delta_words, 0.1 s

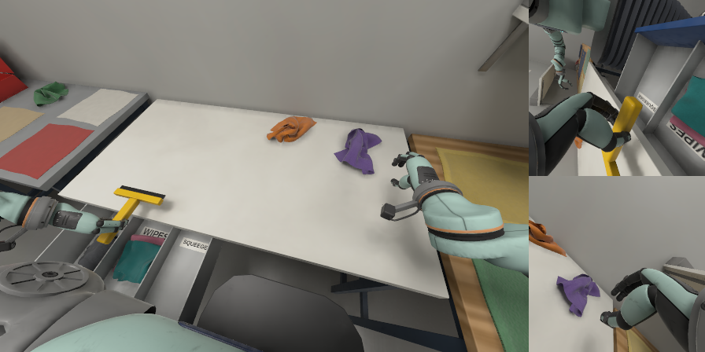R 311 368 258, 13 85 51, 22 -53 82, 30, tips 13 18 104, 18 61 105, 3 61 105. L -407 427 163, 7 92 39, -97 -4 26, 20, tips 13 -25 104, 17 -57 105, 4 -57 105. Base. Head 15 45. Camera 1311, -4 82 57, 100 5 0

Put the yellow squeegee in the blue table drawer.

R right 0t500501500i500499500m500500500 L left 10 down 6 near 50 tipnear 1 close 15t503471486i500521492m500509497 B500500500 E499500
